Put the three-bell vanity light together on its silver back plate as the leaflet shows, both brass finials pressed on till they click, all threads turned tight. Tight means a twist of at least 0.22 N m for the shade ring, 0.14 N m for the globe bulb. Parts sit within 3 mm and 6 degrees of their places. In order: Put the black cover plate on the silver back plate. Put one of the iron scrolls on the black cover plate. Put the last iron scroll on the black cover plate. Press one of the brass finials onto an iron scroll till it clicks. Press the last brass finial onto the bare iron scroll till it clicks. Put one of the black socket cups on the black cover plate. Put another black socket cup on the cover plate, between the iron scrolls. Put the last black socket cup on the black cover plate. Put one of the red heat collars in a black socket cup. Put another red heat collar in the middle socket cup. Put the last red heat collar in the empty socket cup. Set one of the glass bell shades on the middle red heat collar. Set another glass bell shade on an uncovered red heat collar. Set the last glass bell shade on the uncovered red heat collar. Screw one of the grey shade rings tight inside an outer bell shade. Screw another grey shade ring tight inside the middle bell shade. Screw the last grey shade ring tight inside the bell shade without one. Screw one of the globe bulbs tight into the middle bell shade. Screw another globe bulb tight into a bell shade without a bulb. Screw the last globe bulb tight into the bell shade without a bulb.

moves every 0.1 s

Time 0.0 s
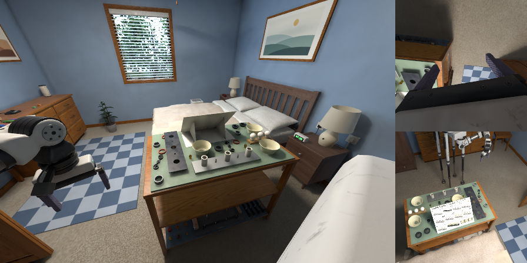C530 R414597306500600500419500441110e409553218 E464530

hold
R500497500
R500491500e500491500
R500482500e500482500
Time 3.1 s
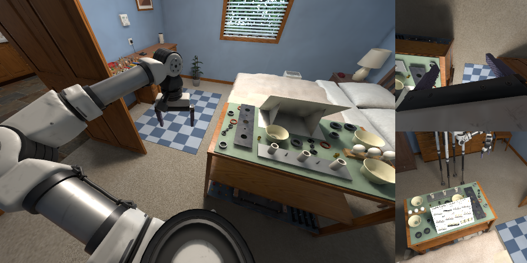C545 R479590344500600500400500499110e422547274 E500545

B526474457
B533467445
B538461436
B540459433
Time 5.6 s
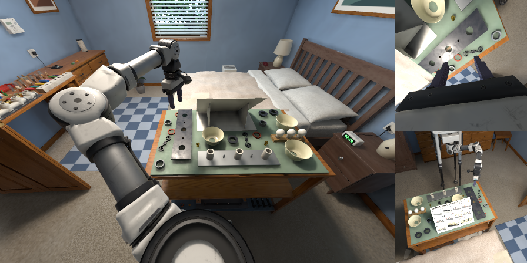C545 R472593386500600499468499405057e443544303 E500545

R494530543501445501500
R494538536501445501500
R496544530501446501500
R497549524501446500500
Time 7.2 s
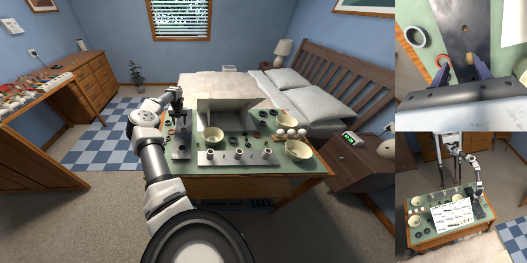C545 R468648409500600500600500502057e458571321 E500545

R491510491
R490512491
R494512494
R496516497
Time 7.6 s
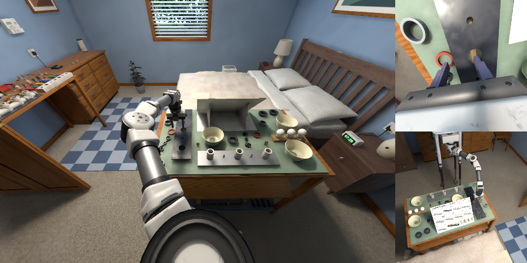C545 R465652406500600500600500502057e454572319 E500545

R498519499
R500515500
R501509500
hold
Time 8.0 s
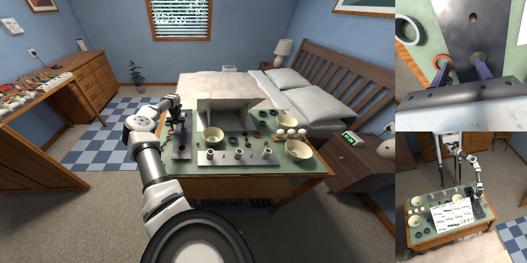C545 R465658405500600500600500502057e454575319 E500545

R500501500
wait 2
R500500500500500500460
R500500500500500500460
R500500500500500500460
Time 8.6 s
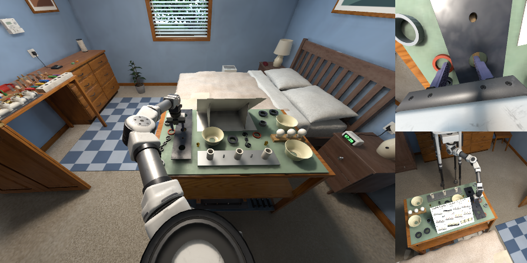C545 R465658405500600500600500502056e454575319 E500545

hold
R500500500500500500460
R500500500500500500464
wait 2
R500490500
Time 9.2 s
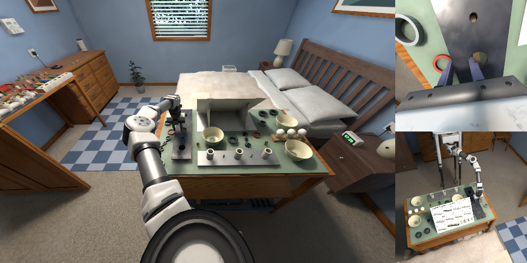C545 R465658405500600500600500502035e454575319 E500545

R500473500
R501455501
R501444500
R502443499
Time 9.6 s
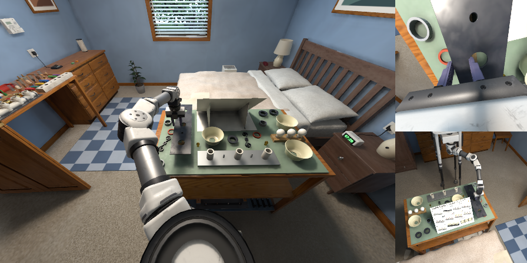C545 R465644405499600500600501502035e453567318 E500545

R502444499
R503445498
R504444498
R506444496
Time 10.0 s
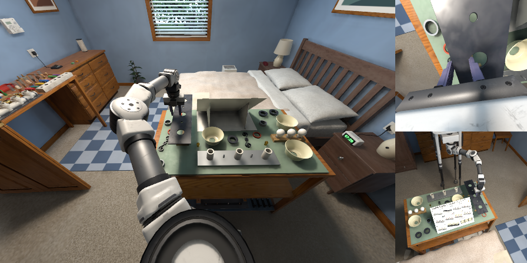C545 R466622404499600499600501502035e454556316 E500545

R508445496
R511447494501501499500
R515449491501503499500
R523457486500507500500e501482492
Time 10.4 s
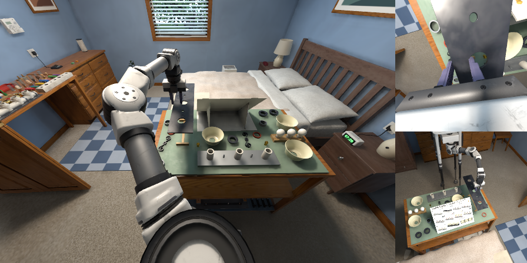C545 R470603403500600500600500501035e456546313 E500545

R533470480499511500500e496492493
R542485476499514499500e491498492
R545494474500516499500e492497493
R546497473500517499500e493502496
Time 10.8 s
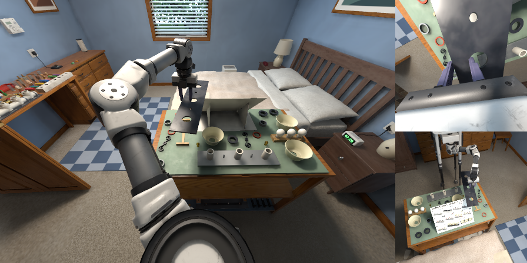C545 R486593393499600500598501482035e453543310 E500545

R547498472499519499500e496507500
R547498472499520499500
R547499473499520499500
R547498473500521499500
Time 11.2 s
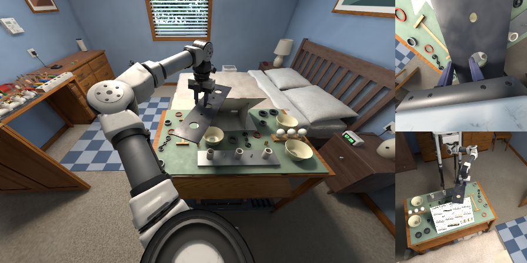C545 R505593383499600500589501455035e453544310 E500545

R547498473499522499500
R547498473499522499500
R546498472499522499500
R546500472500522499500
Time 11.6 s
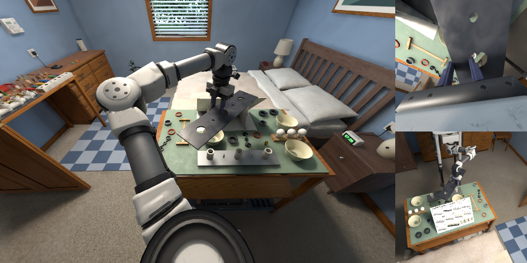C545 R524593372499600500571501430035e457544313 E500545

R545504473500522499500
R540515477499522499500
R531530482499521500500
R521543488499520500500
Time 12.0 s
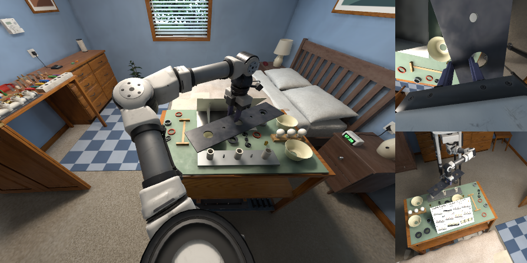C545 R540600363499600501545501411035e463547318 E500545

R514549491499519500500
R509550494499519499500
R506551496499517500500
R503550497499516500500
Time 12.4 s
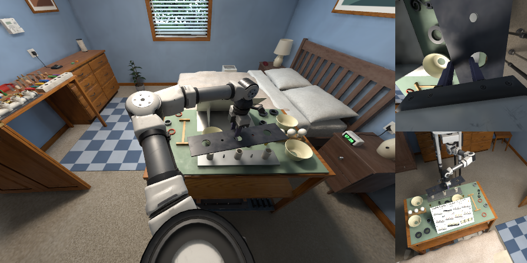C545 R545621361500600501519501402035e464558322 E500545

R502549498499514500500
R501541498499511500500
R500530499499506500500
R500516499499503500500
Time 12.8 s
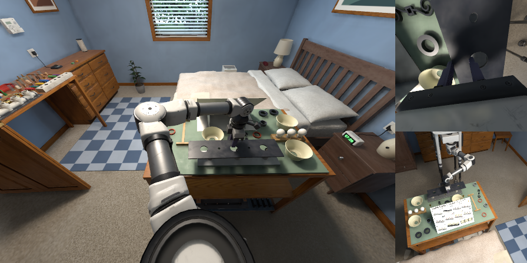C545 R546639360500600501503501400035e464567324 E500545

hold
R500499499
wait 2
R500498500
hold
R500499502
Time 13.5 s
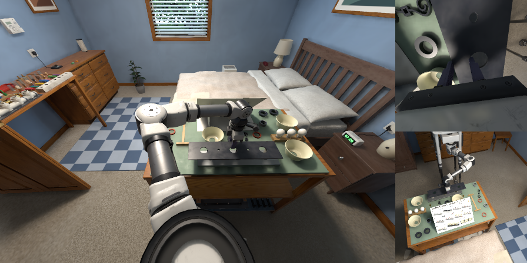C545 R546640360500600500502500400035e465568324 E500545

R501500504
R501502504
R500502501
R500502500
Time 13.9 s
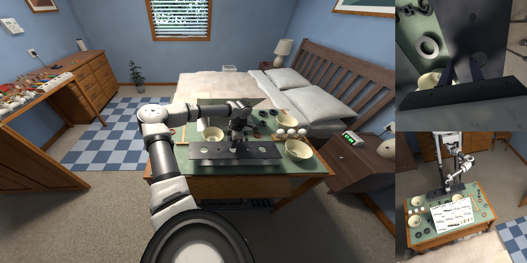C545 R546642361500600500502500400035e465569325 E500545

R500502499
R500503500
R500503499
R500501500
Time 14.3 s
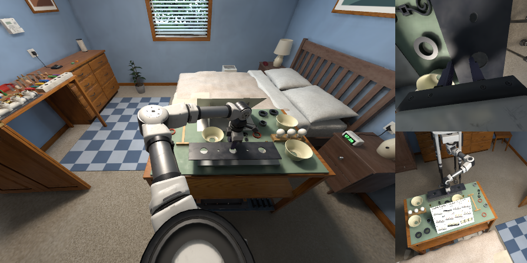C545 R546643361500600500502500400035e465570325 E500545

hold
R500498500
R500498500500500500500
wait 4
R500500499500500500514
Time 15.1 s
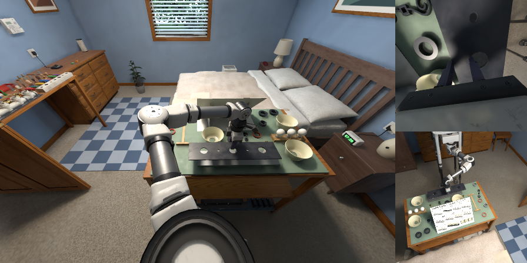C545 R546643361500600500502500400035e465570325 E500545

hold
hold
hold
hold
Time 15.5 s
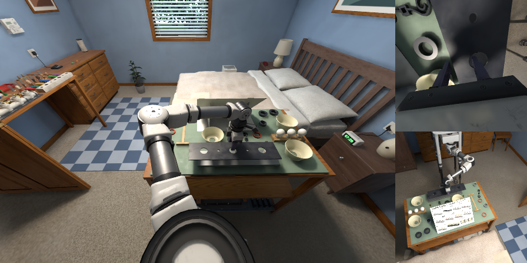C545 R546643361500600500502500400049e465570325 E500545

hold
R499495500
R499482499
R500472494
R500473483
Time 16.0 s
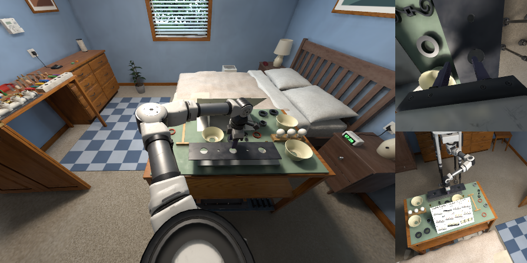C545 R546637360500600500502500400049e465567324 E500545

R500481472
R499491463
R499497462
R499501467
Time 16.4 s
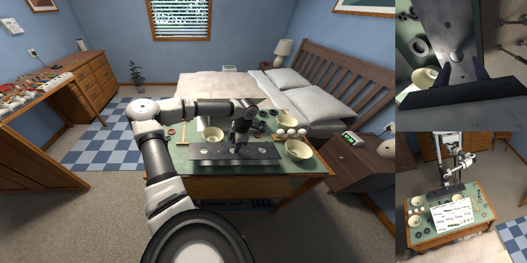C545 R546632347500600500502500400049e461562322 E500545

R500501476
R500500488
hold
R500500500
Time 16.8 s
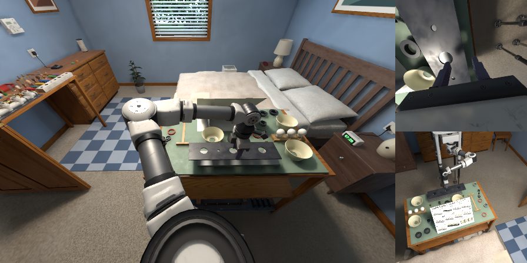C545 R546632341500600500502500400049e459561321 E500545

hold
B499499500
B496495500
B492488500
B487481500
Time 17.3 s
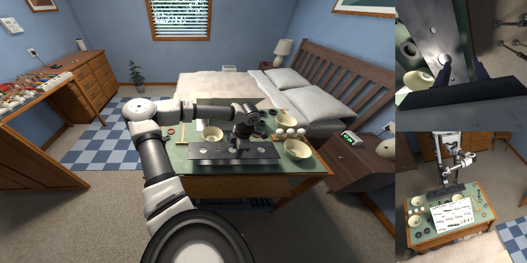C545 R546632341500600500502500400049e460562320 E500545

B482474500
B477468500
B474463500
B472460500
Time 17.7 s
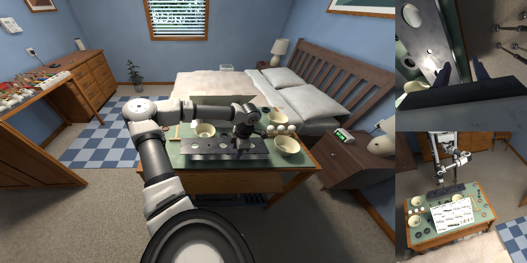C545 R546632341500600500502500400049e460562321 E500545

B470458499
B470457499
B470458500
B472460500
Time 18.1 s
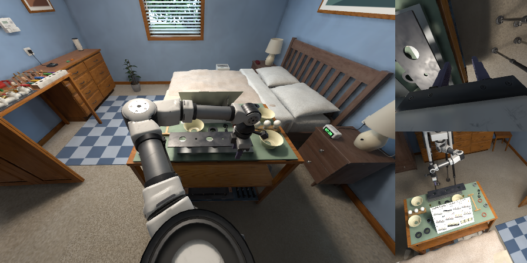C545 R546632341500600500502500400049e459562321 E500545

B474463500
B477467500
B481473500
B485479500
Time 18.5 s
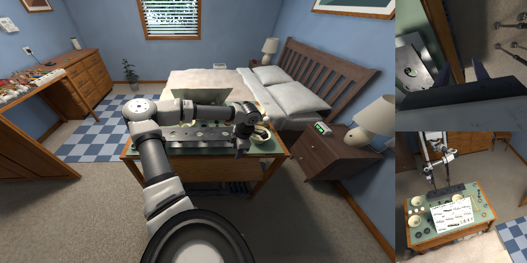C545 R546632341500600500502500400049e460562320 E500545

B490486500
B495493500
hold
hold
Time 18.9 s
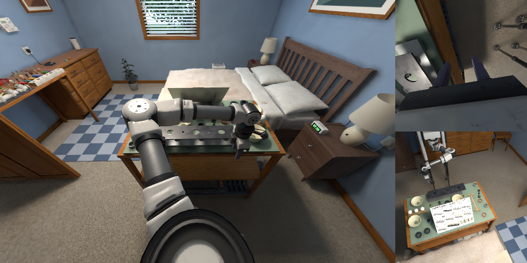C545 R546632341500600500502500400049e459562321 E500545

hold
hold
hold
R500501500
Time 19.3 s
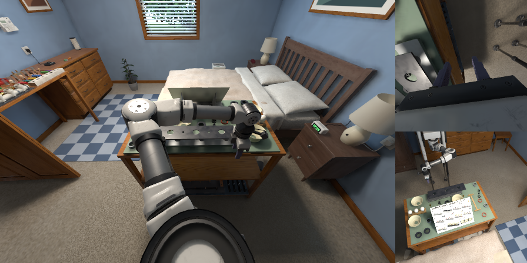C545 R546632341500600500502500400049e459562321 E500545

R501503499499499498500
R504505497498498496500e497503499
R506508496497497494500e495503498
R508511495496496491500e493506497
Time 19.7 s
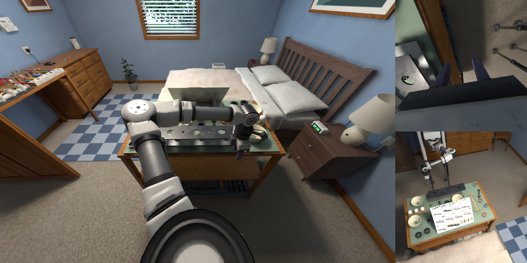C545 R547634340503600498504498400049e458563320 E500545

R510514494495494489500e490508496
R512514493494492486500e487509494
R514514492494491484500e485512493
R516513492493489482500e481514491
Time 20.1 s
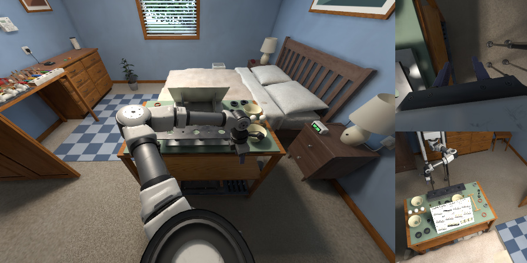C545 R552640337523597492513488402049e453566318 E500545

R518512492492487480500e481515490
R519509494491485478500e480514488
R520506496491483476500e480516487
R519502500491481475500e478518485
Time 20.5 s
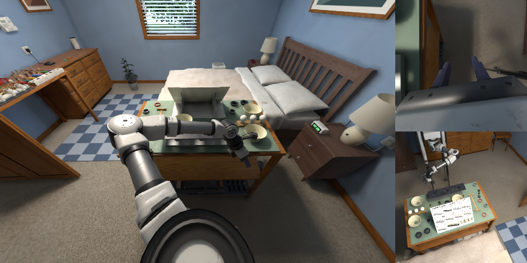C545 R560644335553584489527471408049e446572314 E500545

R517497504491479474500e477520483
R513494509490476473500e477521481
R508490514490474473500e479522480
R502488519490473473500e478522478
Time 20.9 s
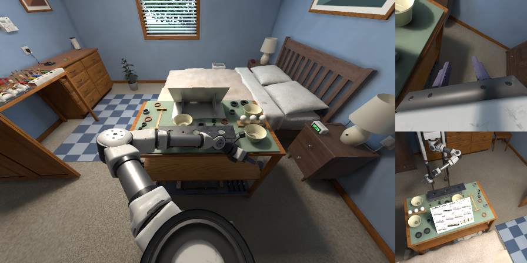C545 R566642338581558502539447425049e438580307 E500545

R495486524491472473500e479521477
R487486528491470473500
R479487530492469474500
R471489531492468475500
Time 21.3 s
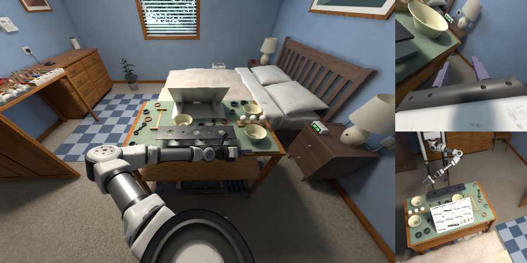C545 R561636348590527533541424450049e430589297 E500545

R463491530493468476500e484521474
R455495528493467477500e487520475
R450498524494468479500e489519476
R447502520494469481500e491518477
